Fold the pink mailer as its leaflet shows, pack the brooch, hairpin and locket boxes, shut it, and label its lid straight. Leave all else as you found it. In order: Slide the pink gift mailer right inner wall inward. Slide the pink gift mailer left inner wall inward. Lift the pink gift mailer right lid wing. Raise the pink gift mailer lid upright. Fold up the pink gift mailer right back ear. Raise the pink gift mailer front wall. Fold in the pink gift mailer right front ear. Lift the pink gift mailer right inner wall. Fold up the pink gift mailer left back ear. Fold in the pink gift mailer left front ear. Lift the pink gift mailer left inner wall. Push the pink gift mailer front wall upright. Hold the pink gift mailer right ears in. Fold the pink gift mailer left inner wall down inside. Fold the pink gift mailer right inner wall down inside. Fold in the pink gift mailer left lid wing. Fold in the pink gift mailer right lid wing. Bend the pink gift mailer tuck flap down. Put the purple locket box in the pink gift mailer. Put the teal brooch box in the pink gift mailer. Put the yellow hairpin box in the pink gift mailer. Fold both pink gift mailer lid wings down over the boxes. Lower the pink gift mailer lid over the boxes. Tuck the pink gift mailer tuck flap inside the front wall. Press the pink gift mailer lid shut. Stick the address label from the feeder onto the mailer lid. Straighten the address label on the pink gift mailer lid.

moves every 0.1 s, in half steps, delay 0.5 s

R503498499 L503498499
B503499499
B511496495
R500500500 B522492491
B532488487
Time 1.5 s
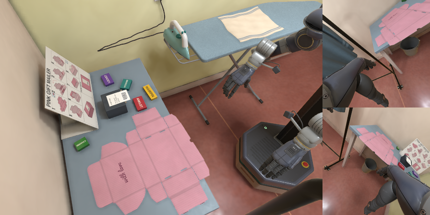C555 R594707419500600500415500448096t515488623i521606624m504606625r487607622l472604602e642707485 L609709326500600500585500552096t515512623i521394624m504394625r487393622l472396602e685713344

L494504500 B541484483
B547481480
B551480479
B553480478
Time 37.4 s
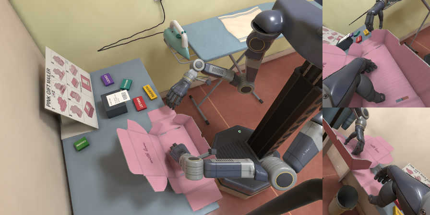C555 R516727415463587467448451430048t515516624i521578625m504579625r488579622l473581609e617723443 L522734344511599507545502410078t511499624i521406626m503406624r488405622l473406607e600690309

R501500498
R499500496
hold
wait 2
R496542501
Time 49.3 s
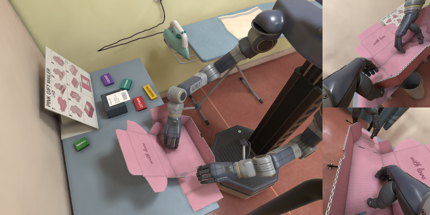C555 R513734368496600500486499401067t515507624i521588625m504589625r488590622l473591609e563706450 L541727323457590508590543500050t515486624i521422625m504422625r488421622l473419609e653723341

L469490545509532497500
L477490552514532496500
L491492556514528496500
L504498562508522496500t500497500
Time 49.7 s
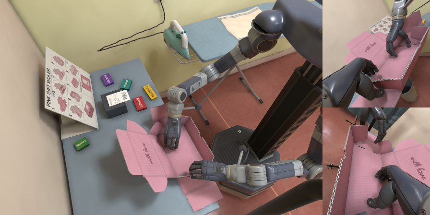C555 R513734368496600500486499401067t515507624i521588625m504589625r488590622l473591609e563706450 L536726326461591516588542478049t515486624i521422625m504422625r488421622l473419609e650719323

L511498537503516497500
L514488475t501498501e502490480
L518480422e513484471
L531476407
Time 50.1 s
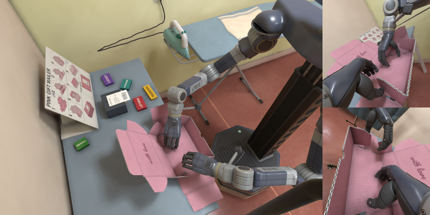C555 R513734368496600500486499401067t515506624i521587625m504589625r488590622l473591609e563706450 L531724337469590532581542460049t515485624i521422625m504422625r488421622l473419609e640713310

L541474410t501502499
L549474417t500502499
L549484431497496501500
L542506461492484506500e549520526
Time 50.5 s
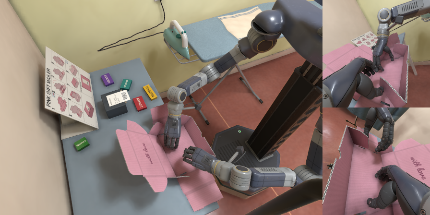C555 R513734368496600500486499401067t515507624i521588625m504589625r488590622l473591609e563706450 L533722338474589537578542453046t514483625i521422625m504422625r488421622l473419609e638711307

L534524486487472508500
L532528493486468510500
L525522495489474509500
L511510497492486504500
